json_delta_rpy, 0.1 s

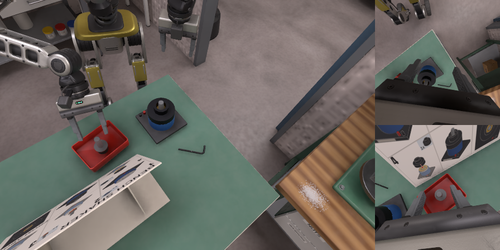R 597 -73 125, 57 6 -82, 9 -100 0, 62. L 401 230 218, 0 0 -100, 41 91 0, 80. Camera 947 69 741, -45 20 -87, 26 96 9

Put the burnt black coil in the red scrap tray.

{"right": {"position": {"x": -12.6, "y": -3.5, "z": 10.8}}}
